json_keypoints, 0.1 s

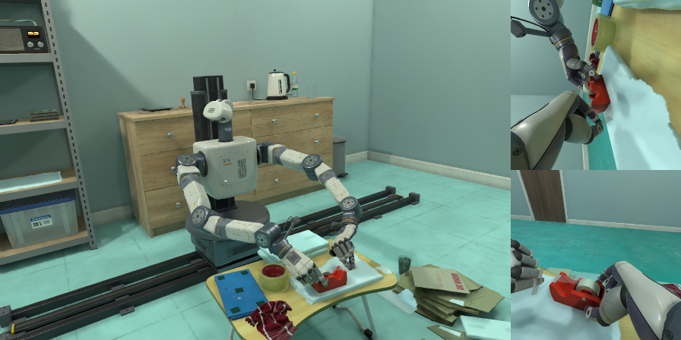R 817 -63 323, 20 55 -81, 98 -16 14, 25, tips 14 20 124, 15 75 125, 6 45 63, -10 42 56, -22 42 51. L 826 69 333, 67 -8 -74, -1 99 -12, 0, tips 15 -42 124, 17 -52 125, 6 -45 63, -10 -43 56, -22 -42 51. Base. Camera 1567 -719 978, -83 48 -27, 51 86 -5
{"right": {"points": [792.9, -129.3, 420.2, 795.3, -59.8, 319.8, 839.5, -67.0, 326.0], "thumb": [14.4, 19.7, 124.1], "index": [14.5, 74.7, 125.2], "middle": [6.3, 45.2, 62.6], "ring": [-10.4, 42.1, 56.0], "little": [-22.0, 41.9, 50.8]}, "left": {"points": [746.2, 78.8, 421.9, 826.0, 78.8, 331.7, 826.1, 58.9, 334.0], "thumb": [15.4, -41.9, 123.8], "index": [16.9, -52.4, 125.4], "middle": [6.3, -45.3, 62.5], "ring": [-10.2, -42.7, 55.6], "little": [-22.2, -42.1, 50.8]}, "base": [0.0, 0.0, 0.000]}

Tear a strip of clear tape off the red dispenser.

{"right": {"points": [793.0, -129.5, 420.0, 802.9, -61.2, 320.6, 832.2, -66.1, 324.7], "thumb": [16.3, 40.0, 119.3], "index": [17.0, 54.7, 120.9], "middle": [6.3, 44.5, 63.1], "ring": [-10.6, 42.3, 55.9], "little": [-21.3, 41.1, 51.4]}, "left": {"points": [747.0, 88.8, 419.9, 826.7, 89.1, 329.6, 826.9, 68.6, 332.0], "thumb": [17.2, -49.6, 121.3], "index": [18.4, -41.6, 121.1], "middle": [6.3, -45.2, 62.4], "ring": [-10.4, -42.6, 55.7], "little": [-21.8, -42.2, 51.0]}, "base": [0.0, 0.1, 0.000]}
